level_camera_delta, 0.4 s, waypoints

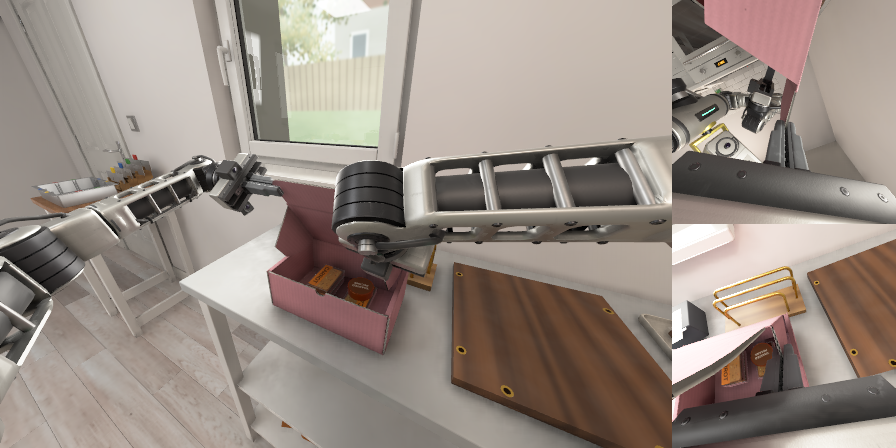R 98 218 314, 33 71 62, 86 5 -51, 2. L -108 120 400, 89 0 -46, 37 -59 72, 2. Base. Head 21 26. Camera 1237, 0 44 90, 100 0 0

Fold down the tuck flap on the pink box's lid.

R500502500499499501514 L502500500500500500499 E500500
